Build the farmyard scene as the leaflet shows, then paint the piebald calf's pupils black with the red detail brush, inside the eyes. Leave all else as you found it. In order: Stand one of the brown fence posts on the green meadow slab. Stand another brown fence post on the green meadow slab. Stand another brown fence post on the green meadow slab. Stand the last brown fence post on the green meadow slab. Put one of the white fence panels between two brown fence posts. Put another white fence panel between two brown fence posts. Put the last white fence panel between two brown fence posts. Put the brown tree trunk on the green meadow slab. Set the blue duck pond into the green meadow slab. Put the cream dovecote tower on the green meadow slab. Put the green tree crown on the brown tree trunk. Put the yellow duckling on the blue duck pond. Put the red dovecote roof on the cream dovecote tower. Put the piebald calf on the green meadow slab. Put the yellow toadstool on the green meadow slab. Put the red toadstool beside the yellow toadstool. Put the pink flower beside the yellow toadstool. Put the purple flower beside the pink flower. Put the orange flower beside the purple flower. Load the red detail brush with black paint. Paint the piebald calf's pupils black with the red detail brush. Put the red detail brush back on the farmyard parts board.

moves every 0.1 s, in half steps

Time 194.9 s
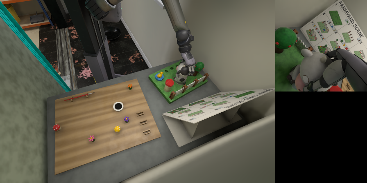C558 R575640377500600501549501413081t513490603i518588605m504582605r490580602e515541414

R498496503
hold
R499498502t500516503i499492502m500494500
Rt500506501i499497501m500498500r500499500
Rt500499500i500501500m500501500r500501500
Rt500498500i500502499m500502500r500502500
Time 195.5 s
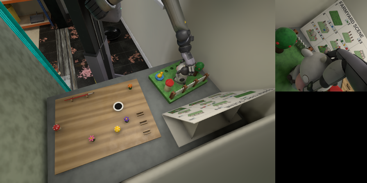C558 R575640377500600501549501413081t513487602i517589604m504583605r490581602e515541414

Rt500497499i500503499m500503500r500503500
Rt500498499i500504498m500504500r500504500
Rt500495497i500513493m500513496r500515496
Rt501492494i500516489m500514494r500514495
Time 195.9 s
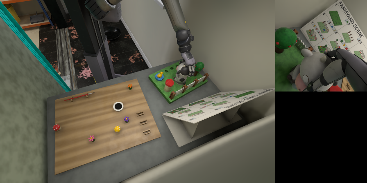C558 R575640377500600501549501413081t513481599i517596601m503592603r490592601e515541414

Rt499493495i501514490r500512495
Rt498498499i501502498r500506497
Rt500501500i500496502
Rt501502501
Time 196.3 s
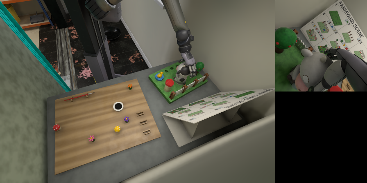C558 R575640377500600501549501413081t512478597i518602597m503600599r490600597e515541414

Ri500497502
Ri500499501
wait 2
R498460503
R499424502
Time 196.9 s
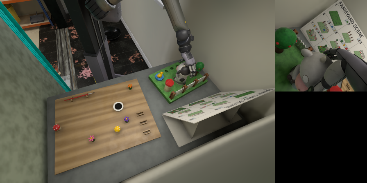C558 R575640377500600501549501413081t513479598i518599598m503600599r490600597e515540414

R499394502
R496394502
R496424502
hold
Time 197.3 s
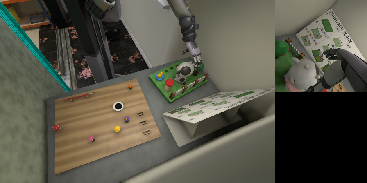C558 R575624377501600501549501413081t513479598i518599598m503600599r490600597e507530410

hold
hold
hold
hold
Rt500501500i500499500
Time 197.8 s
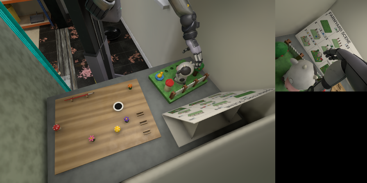C558 R575621377500600501549501413081t513479598i518599598m503600599r490600597e506529410

Rt500502501i501497502m500499501r500492502
Rt500506503i502494504m501495503r500465502
Rt502508505i502492505m502492505r501440481
Rt501508504i501493504m502492505r502448463
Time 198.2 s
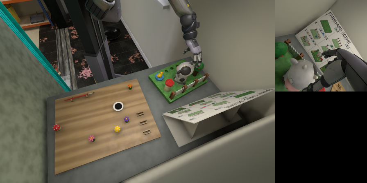C558 R575621377500600501549501413081t514485602i520593603m505594603r490549589e506529410

Rt500505502r502472463
Rt499503501m500497501
hold
Rt499500500r500500495
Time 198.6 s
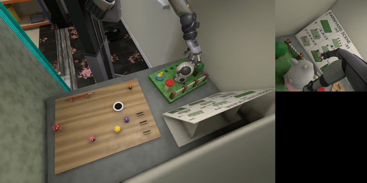C558 R575621377500600501549501413081t513489603i520590604m505590605r492533559e506529410

R480498487t499514501i500492501m500492500
R447498458500498500500t500517501i500488501m500488500
R417498434t500515500i500487500m500488500r500500499
R401496419500498500500t500506500i500489500m500488500e460468480
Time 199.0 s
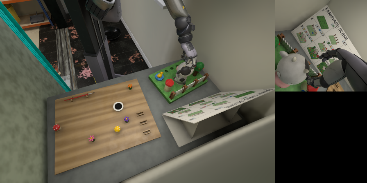C558 R566621369500600501550501413058t513506604i520576605m505577605r492534556e503526409

R395498417500498500500t500505500i500499500m500498500e462472484
R395498417500496500500t500512500i500496501m500495500r500500498e470478490
R395498417t500504500i500499500m500499500r500500499e483484500
R396498415499498502500t500508500i500495500m500495500r500500499e500496513
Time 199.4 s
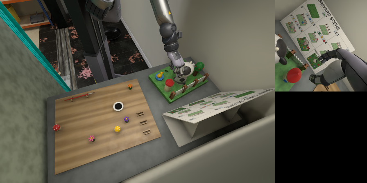C558 R548621354501600501552501415046t513514604i520571606m505572605r492534555e498522407

R395498417499498502500t500496500m500497500r500500501e519510522
R396498418499498502500e523518512
R396498418499496502500e517518488
R398498417498496499500
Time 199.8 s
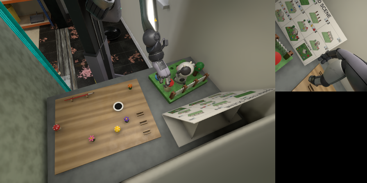C558 R529621340500600501554501416046t513511604i520569606m505569605r492534556e500524408

R396498415
R397500414498498499500t500499500
R398508417499496502500
R399520418
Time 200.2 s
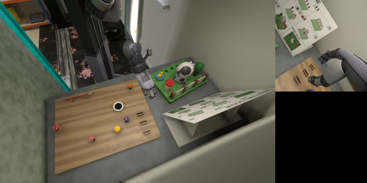C558 R511622324500600501555501417047t513510604i520569606m505569605r492534556e497526397

R401538422499496502500
R408556426
R412568430497498500500
R416576432497498500500
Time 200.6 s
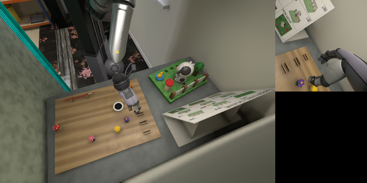C558 R495632311500600501557501418047t513510604i520569606m505569605r492534556e492533381

R417578434
R417580434498496499500
R422584437
R431590446
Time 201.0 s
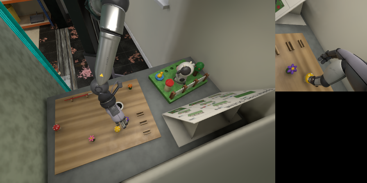C558 R483645301500600500558500419047t513510604i520569606m505569605r492534556e484547365

R450576460
R471544479
R488516493
hold
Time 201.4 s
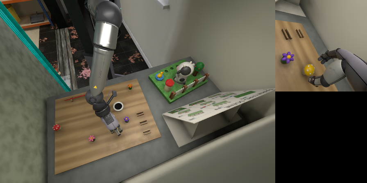C558 R476655295500600500559500419047t513510604i520569606m505569605r492534556e478556359

hold
R502498501
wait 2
R503498502
R505498504500498500500
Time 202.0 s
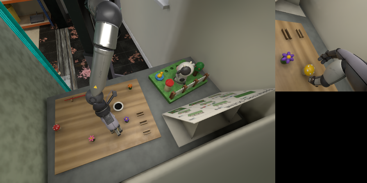C558 R476655295500600500558500419047t513510604i520569606m505569605r492534556e478556359

hold
hold
R502498501
hold
hold
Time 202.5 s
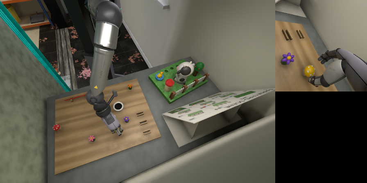C558 R477655295500600500559500419047t513510604i520569606m505569605r492534556e478556359

R499526502
R499548502499500502500
R499554502
R500538500
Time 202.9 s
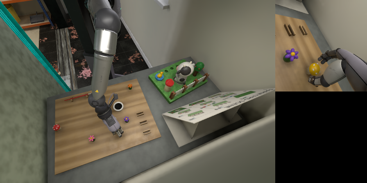C558 R477662295500600500559500419047t513510604i520569606m505569605r492534556e476561357

R499520502
hold
hold
Rt500504500i500496500m500496500
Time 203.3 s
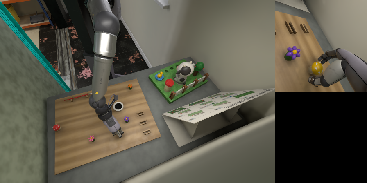C558 R477664295500600500559500419047t513510604i520569606m505569605r492534556e475563357

Rt500505500i500495500m500495500
Rt500505500i500495500m500495500
Rt500504500i500494500m500495500
Rt500504500i500494500m500495500
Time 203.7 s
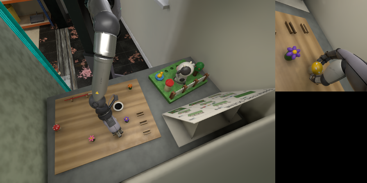C558 R476664295500600500559500419034t513515604i520561606m505562605r492534556e475563357

Rt500504500i500494500m500495500
Rt500504500i500494500m500495500
Rt500501500i500499500m500495500
Rt500499500m500495500
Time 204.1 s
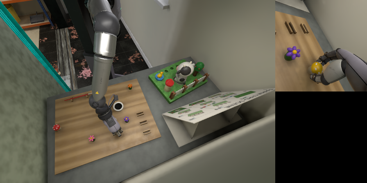C558 R477664295500600500559500419028t513517605i520558606m505557606r492534556e475563357

R500498503t500502500i500496499m500499500
Rt500508499i500494499m500499499r500500499
Rt501512498i500493499m500497499r500500497
R500496503t501514497i499493498m500496498
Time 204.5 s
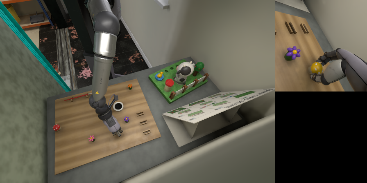C558 R477664295500600500559500419026t512518604i520557606m505556605r492534554e476563357

R500490503t502512497m500495498r500500498
R500478503t502513497i499491498m500494498r500500498
R500456503i499491498r500500498
R500440503r500500498
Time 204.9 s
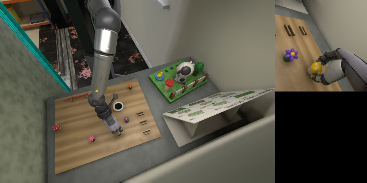C558 R477659295500600500559500419025t512518604i521556606m505556605r492534551e477560358

R502448501
Rr500500498
R499490502
hold
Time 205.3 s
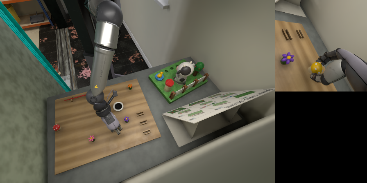C558 R477655295500600500559500419025t512518604i521556606m505556605r492534549e479556359

Rr500501498
hold
R508484516500496500500
R523460539500490500500
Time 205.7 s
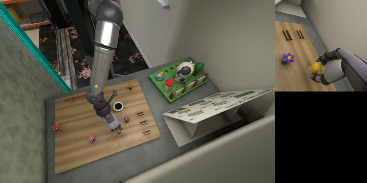C558 R477654296500600500560500420025t512518604i521556606m505556605r492535547e479556360

R539448569500480500500m500495499r500501499
R552450594500472500500
R559462608500466500500
R561468615500464500500
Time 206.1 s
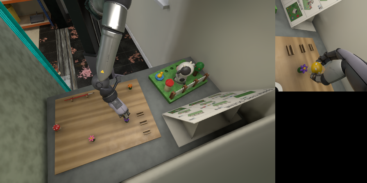C558 R486645312500600499573500431025t512518604i521556606m505556606r492536547e486545367

R563472616502464501500
R565472618503464500500
R567474617503464500500
R570478617501462498500
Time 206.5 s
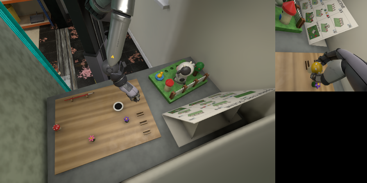C558 R498641332500600500586500448025t512518604i521556606m505556606r492536547e493537378

R574484615500462500500t503513498m500495498r500501500
R578488613500464500500
R579492611502464501500
R582494608503464500500
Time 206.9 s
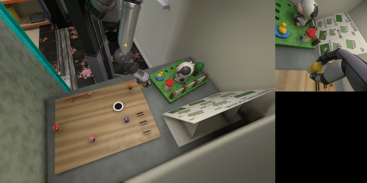C558 R512639351500600499595500468025t514518605i521556606m506555605r492537546e499532390

R583498606503464500500
R585498603501464498500
R588498603500464500500
R591498600500464500500
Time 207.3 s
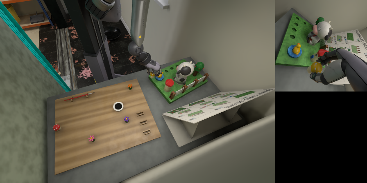C558 R527639369500600500599500490025t514518605i521556606m506555605r492537547e503530401

R593500599500464500500
R593502596501464498500
R597506594501464498500
R599510591501464498500
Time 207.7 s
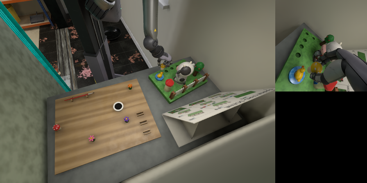C558 R544640385500600500599500512025t514518605i521556606m506555605r492537547e507530410

R602514588500464500500
R602518583500464500500
R605522580501466498500
R606526579501466498500
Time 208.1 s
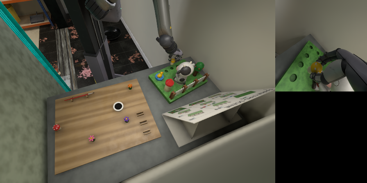C558 R560643397499600500595500530025t514518605i521556606m506555605r492537547e512536415

R606528579501466498500
R604528577501464498500
R601532575500466497500
R593540569500468497500
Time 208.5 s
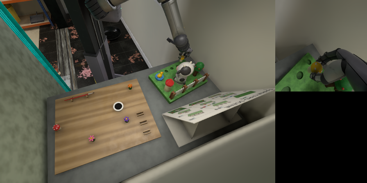C558 R579648410500600501587500550025t514518605i521556606m506555605r492537547e519547418

R569540554498476499500t500513497m500496498
R539526531500486500500
hold
hold
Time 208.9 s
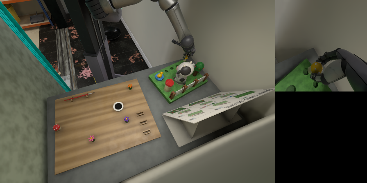C558 R588654417500600500581500559025t513518605i521556606m506556605r492537547e523558421

hold
R499498502
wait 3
R497498500
hold
R497498500t503513497
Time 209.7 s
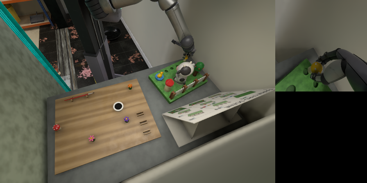C558 R588654417500600501581500559025t513518605i521556606m506556605r492537547e523558421

hold
hold
R499512502
R500528503500500497500
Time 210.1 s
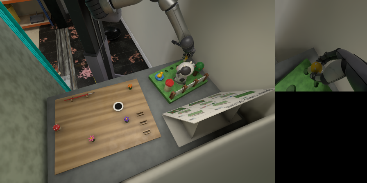C558 R588655417500600500581500559025t514518605i521556606m506556605r492537547e523558420

R500534503
R502528501
R499522502
R499518502
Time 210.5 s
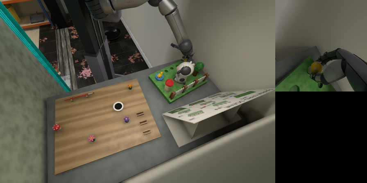C558 R589660417501600501581499559025t514518605i521556606m506556605r492537547e523562419

R497518500
R497518500
hold
hold
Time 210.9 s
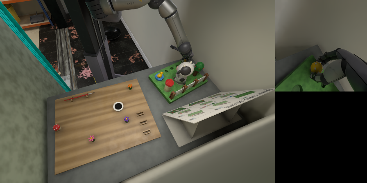C558 R589663417501600500581499559025t514518605i521557606m506556605r492537547e524565419

Rt500513497i498490497m499496499
hold
hold
R499500502t501506499i499495499m500498500
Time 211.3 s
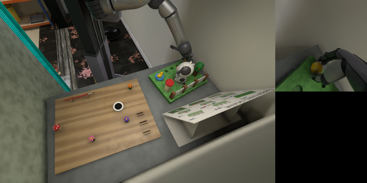C558 R589663417501600500581499559025t512518604i520556606m505556605r492537547e524565419

Rt501500500i501500500m501500500
Rt501499500i500502500m501501500
Rt501497500i500503500m500503500
Rt501496500i500504500m500504500
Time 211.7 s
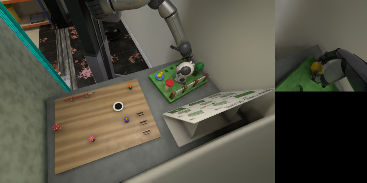C558 R589663417501600500581499559031t513516605i521559606m506558605r492537547e524565419

Rt500493500i500509500m500509500r500499502
Rt500495500i500509500m500509500r500498505
Rt499497500r500498505
Ri499502500r500498505
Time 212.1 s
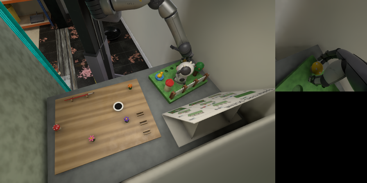C558 R589663417501600500581499559045t513510605i521568606m506568605r492534551e524565419

Rr500499504
Rr500500503
Rt500501500
Rr500500501
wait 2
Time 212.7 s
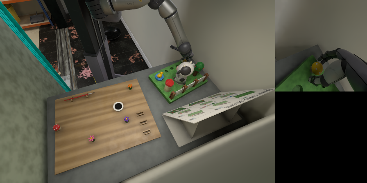C558 R589663417501600500581499559045t513510605i520568606m506568605r492534555e524565419

R485462494500504500500t500499500m500501500
R470430483500512500500
R440426463500524500500
R409448448500534500500
